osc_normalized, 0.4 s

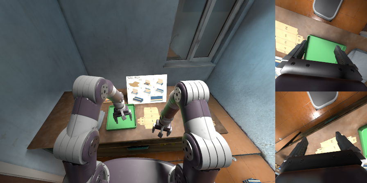R 350 -156 122, -2 2 -100, 22 98 1, 94. L 408 114 184, -8 -10 -99, -23 97 -8, 94. Base. Camera 26 2 843, 72 2 -69, 3 -100 0

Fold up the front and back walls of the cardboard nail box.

[0.206, -0.104, -0.073, 0.028, 0.023, -0.393, -1.00, 0.110, -0.140, -0.112, -0.170, 0.156, 0.409, -1.00, 0.000, 0.000, 0.000]
